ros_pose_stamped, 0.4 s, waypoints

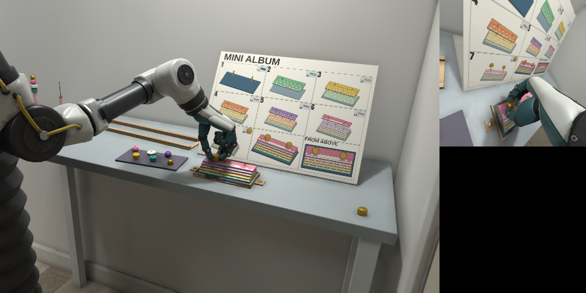R 512 -321 44, 0 1 -100, 83 -55 0, 11, tips 15 33 124, 24 58 125, 6 61 125, -10 42 56, -22 42 51. Base. Camera -158 -829 390, 75 56 -36, 61 -79 4
pose: {position: {x: 0.5118, y: -0.3214, z: 0.0435}, orientation: {x: -0.881, y: -0.473, z: -0.003, w: 0.002}}
gripper: {position: 0.0113}
thumb: {thumb_x: 0.0154, thumb_y: 0.0333, thumb_z: 0.1236}
index: {index_x: 0.0245, index_y: 0.0583, index_z: 0.1252}
middle: {middle_x: 0.0058, middle_y: 0.0608, middle_z: 0.1250}
ring: {ring_x: -0.0102, ring_y: 0.0415, ring_z: 0.0563}
little: {little_x: -0.0218, little_y: 0.0418, little_z: 0.0514}
base: {forward: 0.0000, left: 0.0000, turn_left: 0.000}

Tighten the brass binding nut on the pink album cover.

pose: {position: {x: 0.5115, y: -0.3215, z: 0.0430}, orientation: {x: -0.994, y: -0.105, z: 0.002, w: 0.000}}
gripper: {position: 0.0000}
thumb: {thumb_x: 0.0163, thumb_y: 0.0427, thumb_z: 0.1206}
index: {index_x: 0.0229, index_y: 0.0531, index_z: 0.1236}
middle: {middle_x: 0.0060, middle_y: 0.0559, middle_z: 0.1224}
ring: {ring_x: -0.0103, ring_y: 0.0426, ring_z: 0.0557}
little: {little_x: -0.0214, little_y: 0.0418, little_z: 0.0513}
base: {forward: -0.0001, left: -0.0008, turn_left: -0.001}
